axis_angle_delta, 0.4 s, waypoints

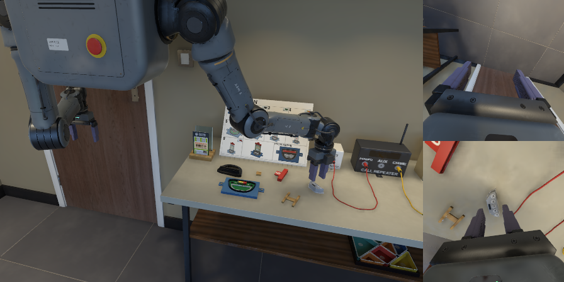R 396 -625 823, 1 0 -100, 59 -81 0, 40. L 339 391 893, 0 0 -100, -9 100 0, 94. Base. Camera -613 -436 1416, 88 22 -43, 25 -97 1

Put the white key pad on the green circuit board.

right position: -0.2 0.1 -3.7; rotation: 0.68 0.73 0.07 0.5
left position: 0.0 0.0 0.0
base: 0.0 0.0 0.0
